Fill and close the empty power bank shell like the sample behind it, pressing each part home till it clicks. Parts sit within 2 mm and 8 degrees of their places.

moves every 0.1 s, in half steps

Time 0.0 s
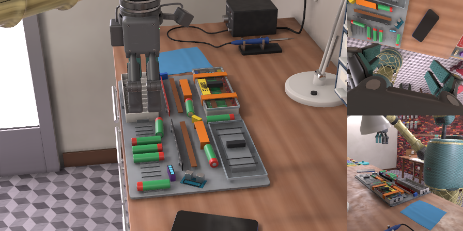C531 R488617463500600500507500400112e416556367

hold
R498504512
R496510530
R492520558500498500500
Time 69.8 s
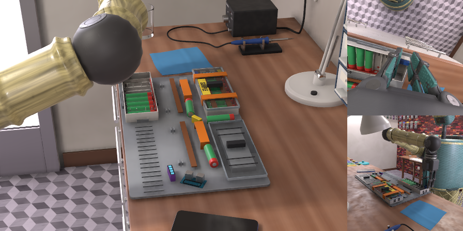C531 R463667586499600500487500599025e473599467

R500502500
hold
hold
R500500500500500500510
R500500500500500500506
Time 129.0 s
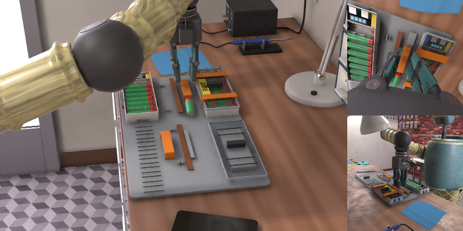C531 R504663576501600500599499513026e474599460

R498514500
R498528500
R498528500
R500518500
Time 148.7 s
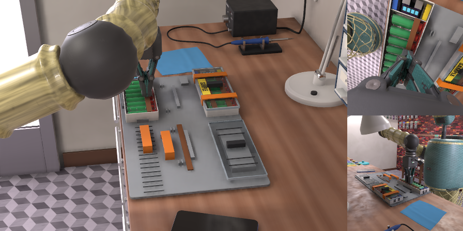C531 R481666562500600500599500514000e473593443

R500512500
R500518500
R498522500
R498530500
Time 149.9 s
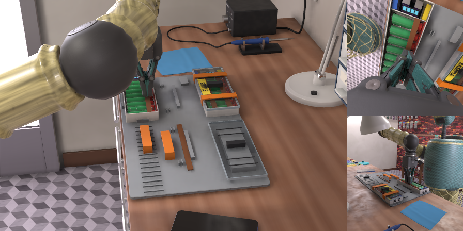C531 R481665562500600501599500514000e473592442

R521468469516500501519
R539482449528500504500e509534396
R550490437536500505500e509556367
R554492427540500506500e503568358
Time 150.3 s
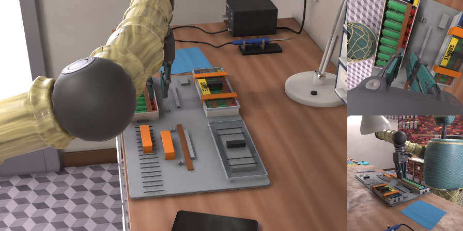C531 R490661550498597523599499514019e474598422

R553490429540500506500e495572364
R550496437538500506500e490574380
R542504443531500506500e486568399
R531510459522500504500e489554432
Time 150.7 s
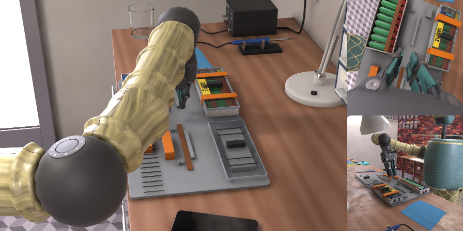C531 R500661537494588546599500513019e472613396

R517516479512500502500
R505512495506500501500
R500506500
hold
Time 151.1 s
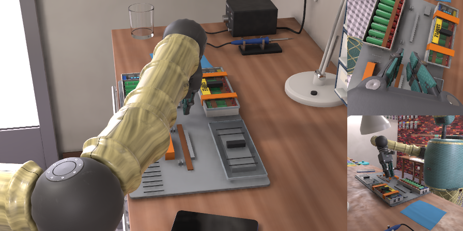C531 R501663535493586550599500513019e471618391

hold
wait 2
R500520500
R500538502
R498540502
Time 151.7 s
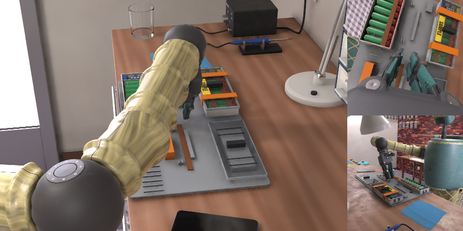C531 R501667535493587550599500513019e471619391

R498528500
R500514500e502510500
R500504500e502510500
hold
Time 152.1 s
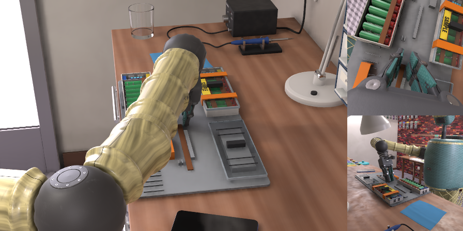C531 R501670535493587550599500513019e472621391

hold
R500502500500500500490
hold
hold
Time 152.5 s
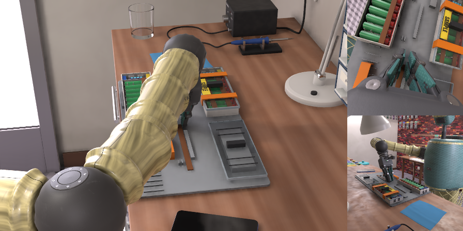C531 R501670535493587550599500513012e472621391

hold
R501500504
R496498518500500500497
R493496535
R490496549
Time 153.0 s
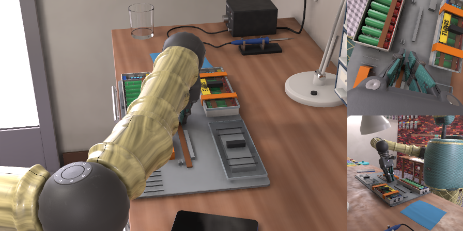C531 R500670539493586550599500514011e473620394

R491498555e517494548
R493500545e513498537
R496502528e507500524
R497500514e504502511
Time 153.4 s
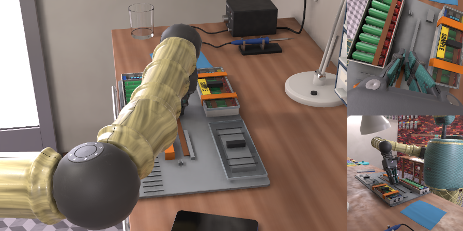C531 R499670548493587549599500513011e475619402

R499500506500500498508
hold
R498500500
hold
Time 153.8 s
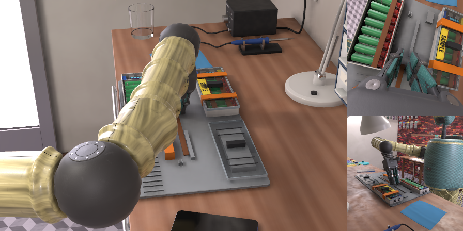C531 R499670548494587550599499513019e476619403

R500498500
R500488500
R501476494
R503476474
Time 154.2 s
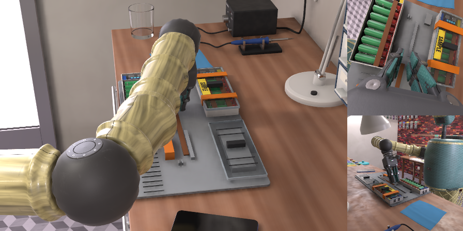C531 R499667547494587550599499513019e475618402

R505482454e486498460
R507488446e485506454
R508490453e486508458
R505494466
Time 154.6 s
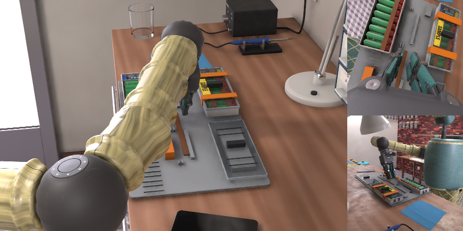C531 R500665538494586550599499513020e472618393

R502496480
R500498490
R500500498
hold
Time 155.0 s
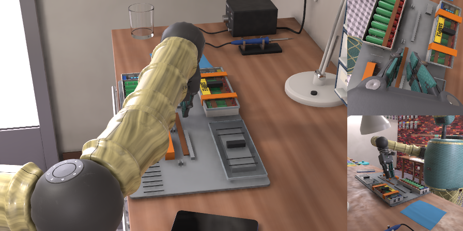C531 R501664535494587550599499514020e471618391

hold
hold
R500516502
R502532502
R502532502500500502500
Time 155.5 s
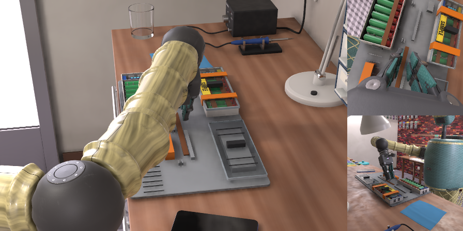C531 R501668535494587550599499514020e471619391

R500522500
R498512500
R498504500500500500489
hold
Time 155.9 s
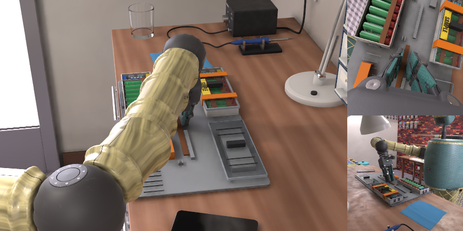C531 R501670535493587550599500513019e472620391

hold
R500502502
R500498502
R500474502e500494502
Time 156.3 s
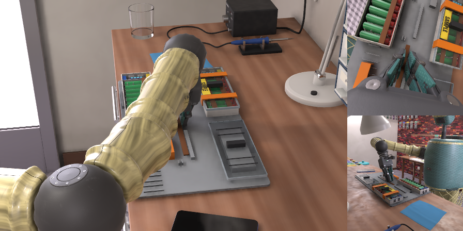C531 R501670535493587549599500514011e472620391

R497450504e499484506
R482444519e501474516
R465458542e506470532
R446478566e512470551
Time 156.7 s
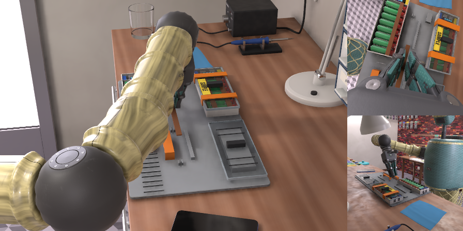C531 R496660541493587550599500513011e472616394

R430490584e516474562
R422498590e516474571
R422500590e515472579
R425502585e511472576
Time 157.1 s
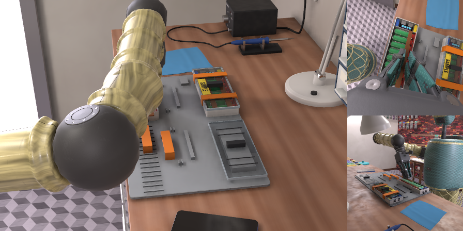C531 R480659560493587549599500513011e475609410

R433504576e510480571
R455510552e506490550
R473516531e504498529
R489512512e504506511
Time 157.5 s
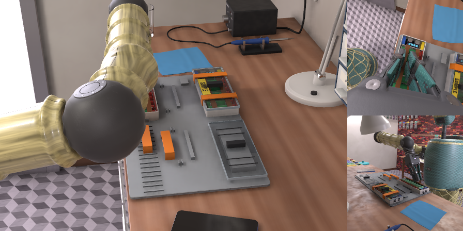C531 R471662570493587549599500513011e477606421

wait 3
R500500500
hold
hold
R500506500500500498500
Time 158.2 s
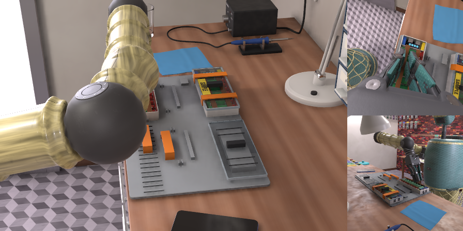C531 R471662570493587549599500514011e477607422

R500514498
R502514498
R502510500
hold
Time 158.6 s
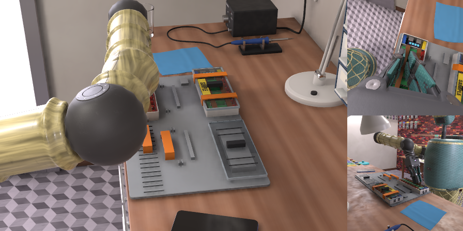C531 R471665570494587550599500514011e477608422

R498502500
hold
R500500500500500500510
R500500500500500500504
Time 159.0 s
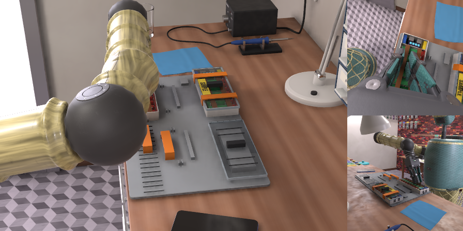C531 R471665570494587550599499514021e477608422

R500498500
R498494500
R500488500500500500485
R501492496492500498500
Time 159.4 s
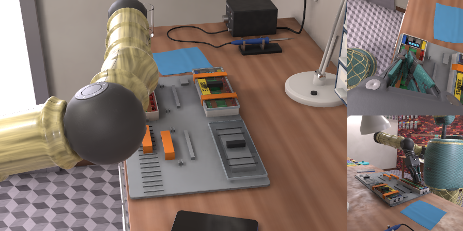C531 R471664570494587549599500514000e477607421

R502500490484500497500
R501506484472500496500e493466533
R500508478462500494500e490456547
R503508474458500494500e484444556
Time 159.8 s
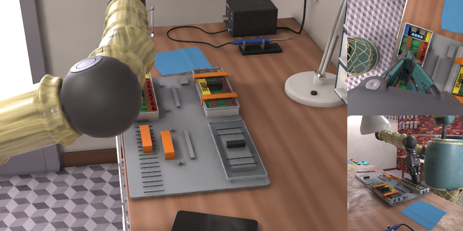C531 R471665566497596529599499514000e475600428

R503506476458500494500e484448560
R502504478462500494500e484458556
R502504480468500496500e486466548
R503504486476500495500e491478535
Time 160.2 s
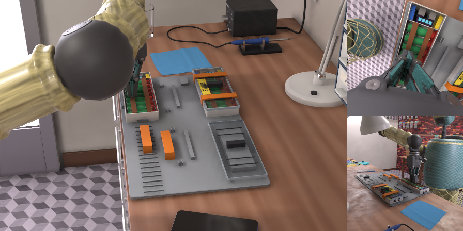C531 R472666561500600505599499514000e472591439

R502502492486500497500e495486524
R499504496
R500506498
R500512500
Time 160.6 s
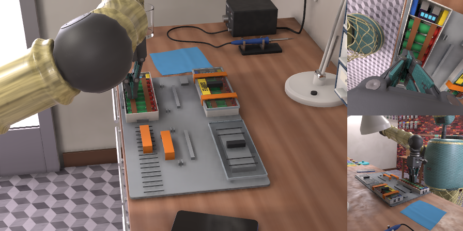C531 R472667561501600501599499514000e472589441

R500516502
R498522502
R498530502
R500530502
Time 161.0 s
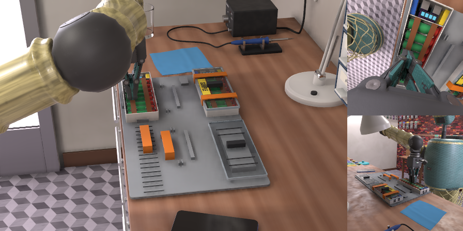C531 R472668561501600501599498514000e472589442

hold
hold
R500520502e505514503
R500508502e502508500
